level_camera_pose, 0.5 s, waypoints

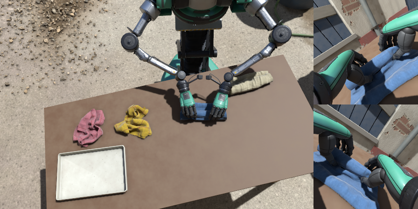R 112 1325 547, 21 85 -49, 10 -52 -85, 19, tips 14 30 124, 22 70 127, 4 57 124, -13 56 122, -28 57 109. L 211 1323 538, -27 86 -44, 23 50 83, 35, tips 16 -17 125, 21 -68 126, 4 -65 126, -13 -62 122, -27 -60 109. Base. Camera 2154, -6 91 42, 100 7 0
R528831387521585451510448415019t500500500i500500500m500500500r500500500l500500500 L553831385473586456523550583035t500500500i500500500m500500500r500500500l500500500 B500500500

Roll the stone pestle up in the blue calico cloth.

R528830388520569431512428431004t503520494i498479495m500497499r500499500 L552830386471570435522571567020t501466491i499518495m500511496r501504499
